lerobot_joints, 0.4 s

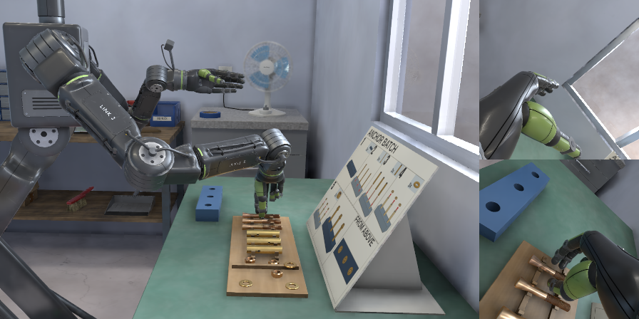R joints 40 30 -32 71 75 -78 -62, 529 -200 33, -2 1 -100, 25 97 0, 22, tips 15 28 124, 24 65 125, 6 65 125, -10 40 67, -21 39 60. L joints 34 29 -44 135 -18 -75 135, 506 74 355, 73 -67 -10, -68 -73 -5, 96, tips 15 12 123, 21 -106 124, 4 -106 125, -13 -107 122, -28 -104 102. Torso joints 439. Base. Camera 186 -1312 441, 24 94 -23, 97 -24 2
{"right_j1.pos": 39.8, "right_j2.pos": 30.3, "right_j3.pos": -31.7, "right_j4.pos": 70.8, "right_j5.pos": 74.9, "right_j6.pos": -78.2, "right_j7.pos": -61.7, "right_grip.pos": 23, "right_thumb_x.pos": 15.0, "right_thumb_y.pos": 28.4, "right_thumb_z.pos": 124.4, "right_index_x.pos": 23.7, "right_index_y.pos": 64.9, "right_index_z.pos": 125.1, "right_middle_x.pos": 6.0, "right_middle_y.pos": 65.5, "right_middle_z.pos": 125.5, "right_ring_x.pos": -9.7, "right_ring_y.pos": 40.1, "right_ring_z.pos": 66.6, "right_little_x.pos": -21.2, "right_little_y.pos": 39.4, "right_little_z.pos": 60.1, "left_j1.pos": 33.6, "left_j2.pos": 28.6, "left_j3.pos": -44.2, "left_j4.pos": 135.0, "left_j5.pos": -17.8, "left_j6.pos": -75.1, "left_j7.pos": 134.8, "left_grip.pos": 100, "left_thumb_x.pos": 15.0, "left_thumb_y.pos": 12.0, "left_thumb_z.pos": 123.1, "left_index_x.pos": 21.1, "left_index_y.pos": -105.6, "left_index_z.pos": 124.2, "left_middle_x.pos": 4.0, "left_middle_y.pos": -106.2, "left_middle_z.pos": 125.3, "left_ring_x.pos": -12.6, "left_ring_y.pos": -106.9, "left_ring_z.pos": 121.5, "left_little_x.pos": -28.1, "left_little_y.pos": -104.4, "left_little_z.pos": 102.2, "t1.pos": 439.1, "forward.pos": 0.0, "left.pos": 0.0, "turn_left.pos": 0.0}

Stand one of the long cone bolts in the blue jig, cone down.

{"right_j1.pos": 39.2, "right_j2.pos": 29.7, "right_j3.pos": -31.9, "right_j4.pos": 69.2, "right_j5.pos": 74.6, "right_j6.pos": -77.0, "right_j7.pos": -63.2, "right_grip.pos": 23, "right_thumb_x.pos": 15.2, "right_thumb_y.pos": 28.0, "right_thumb_z.pos": 124.7, "right_index_x.pos": 23.7, "right_index_y.pos": 65.0, "right_index_z.pos": 125.1, "right_middle_x.pos": 6.0, "right_middle_y.pos": 65.7, "right_middle_z.pos": 125.6, "right_ring_x.pos": -9.7, "right_ring_y.pos": 40.1, "right_ring_z.pos": 66.6, "right_little_x.pos": -21.0, "right_little_y.pos": 39.4, "right_little_z.pos": 60.2, "left_j1.pos": 33.6, "left_j2.pos": 28.6, "left_j3.pos": -44.2, "left_j4.pos": 135.0, "left_j5.pos": -17.8, "left_j6.pos": -75.0, "left_j7.pos": 134.8, "left_grip.pos": 100, "left_thumb_x.pos": 15.0, "left_thumb_y.pos": 11.9, "left_thumb_z.pos": 123.1, "left_index_x.pos": 21.1, "left_index_y.pos": -105.6, "left_index_z.pos": 124.2, "left_middle_x.pos": 3.9, "left_middle_y.pos": -106.2, "left_middle_z.pos": 125.3, "left_ring_x.pos": -12.6, "left_ring_y.pos": -106.9, "left_ring_z.pos": 121.5, "left_little_x.pos": -28.2, "left_little_y.pos": -104.4, "left_little_z.pos": 102.2, "t1.pos": 439.1, "forward.pos": 0.1, "left.pos": 0.0, "turn_left.pos": 0.0}
